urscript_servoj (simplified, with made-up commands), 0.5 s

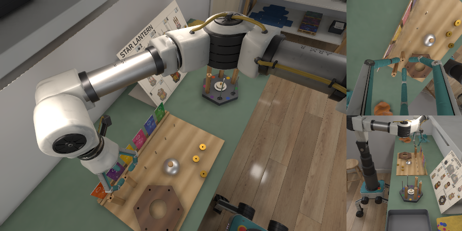R joints 85 16 -84 77 -97 94 62, 552 44 166, -1 -1 -100, -100 2 1, 30, tips 0 -21 199, 19 11 199, -19 11 199. Torso joints 371. Base. Camera 312 67 706, 33 -41 -85, -86 -51 -8
servoj([1.4892, 0.2823, -1.4578, 1.3477, -1.6910, 1.6365, 1.0792])
rq_move(211)
set_thumb([0.000, -0.021, 0.199])
set_index([0.019, 0.011, 0.199])
set_middle([-0.019, 0.011, 0.199])
set_torso([0.371])
set_base([0.000, 0.000, 0.0000])

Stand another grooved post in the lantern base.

servoj([1.4639, 0.2698, -1.4705, 1.3370, -1.7142, 1.6024, 1.0798])
set_thumb([0.000, -0.022, 0.199])
set_index([0.018, 0.011, 0.199])
set_base([0.000, 0.000, 0.0003])
